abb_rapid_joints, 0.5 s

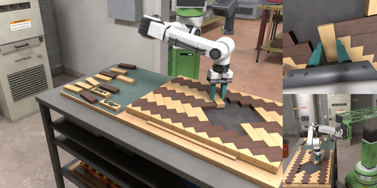R joints 35 106 -97 104 -76 79 52, 750 136 70, 0 0 -100, 25 -97 0, 34. Torso joints 325. Base. Camera 1833 -21 618, -88 -15 -45, -16 99 -2
MoveAbsJ [34.8,106.4,-97.2,103.6,-75.8,79.4,51.7], vmax, fine, tool0;
g_MoveTo 34.3;
Set_torso [324.7];
Set_base [0.0,0.0,0.0];

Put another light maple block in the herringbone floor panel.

MoveAbsJ [34.9,106.3,-97.4,103.8,-76.0,79.2,51.8], vmax, fine, tool0;
g_MoveTo 46.3;
